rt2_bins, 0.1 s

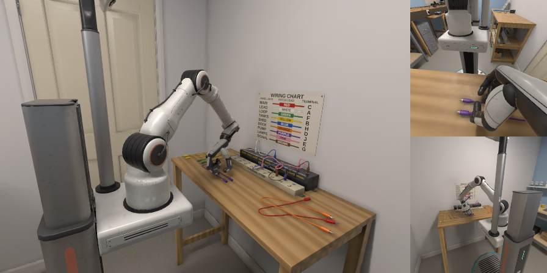R 480 153 28, 1 -50 -86, -96 22 -15, 8, tips 25 46 155, 25 87 157, 9 62 106, -14 57 94, -31 55 85. Base. Camera -81 -642 472, 48 84 -24, 87 -50 1

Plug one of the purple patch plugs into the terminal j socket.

0 128 122 126 127 128 137 240 128 128 128 128 128 128 128 128 128 128 128 128 128 128 128 128 128 128
